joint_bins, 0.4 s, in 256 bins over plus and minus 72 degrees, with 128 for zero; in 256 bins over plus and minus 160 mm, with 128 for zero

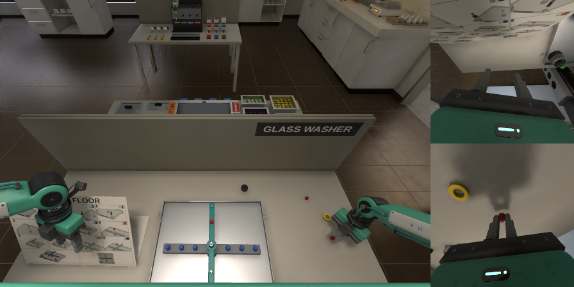R joints 24 67 -67 84 -89 55 -114, 378 -468 36, -17 30 -94, -86 -50 0, 14. L joints 70 82 -105 125 76 -81 28, 299 426 240, -33 10 -94, -31 -95 0, 53. Torso joints 917. Base. Head 0 48. Camera 133 -1 867, 67 0 -75, 0 -100 0

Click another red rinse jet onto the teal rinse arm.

129 131 126 156 111 128 159 0 128 128 128 128 128 128 128 123 128 128 128 128 128 128
